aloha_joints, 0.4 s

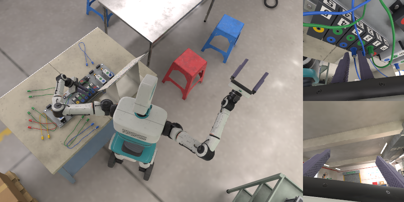R joints 38 144 -17 104 -15 -25 -14, 382 -535 861, 74 -25 63, -13 -96 -23, 128. L joints 88 118 -105 94 128 -80 -100, 229 508 101, 19 -58 -79, 93 37 -5, 22. Torso joints 388. Base. Camera -581 -115 1995, 44 5 -90, 31 -94 10
[1.536, 2.055, -1.826, 1.648, 2.229, -1.395, -1.737, 0.18, 0.667, 2.516, -0.302, 1.808, -0.270, -0.429, -0.244, 1.00, 0.388, 0.000, 0.000, 0.000]

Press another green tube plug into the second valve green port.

[1.458, 2.072, -1.491, 1.555, 2.143, -1.660, -1.610, 0.18, 0.666, 2.515, -0.302, 1.807, -0.271, -0.429, -0.244, 1.00, 0.388, 0.000, 0.000, 0.000]
